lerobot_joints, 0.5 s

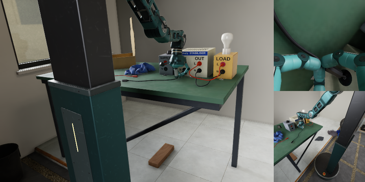R joints -8 38 47 0 -98 0, 612 80 14, 45 7 -89, 88 13 45, 1, tips 0 -7 134, 10 6 138, -6 4 137. Torso joints 804. Base. Camera -435 -523 305, 70 65 -30, 66 -74 -8
{"j1.pos": -8.3, "j2.pos": 38.2, "j3.pos": 47.1, "j4.pos": 0.4, "j5.pos": -98.4, "j6.pos": 0.0, "grip.pos": 0, "thumb_x.pos": 0.0, "thumb_y.pos": -7.0, "thumb_z.pos": 134.2, "index_x.pos": 9.9, "index_y.pos": 5.7, "index_z.pos": 137.6, "middle_x.pos": -6.3, "middle_y.pos": 3.6, "middle_z.pos": 137.3, "t1.pos": 803.6, "forward.pos": 0.0, "left.pos": 0.0, "turn_left.pos": 0.0}

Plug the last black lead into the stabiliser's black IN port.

{"j1.pos": -8.3, "j2.pos": 36.9, "j3.pos": 54.3, "j4.pos": 0.5, "j5.pos": -104.2, "j6.pos": 1.6, "grip.pos": 9, "thumb_x.pos": 0.0, "thumb_y.pos": 5.0, "thumb_z.pos": 123.4, "index_x.pos": -15.1, "index_y.pos": -8.3, "index_z.pos": 113.9, "middle_x.pos": 18.7, "middle_y.pos": -10.4, "middle_z.pos": 112.9, "t1.pos": 803.8, "forward.pos": 0.1, "left.pos": 0.0, "turn_left.pos": 0.0}
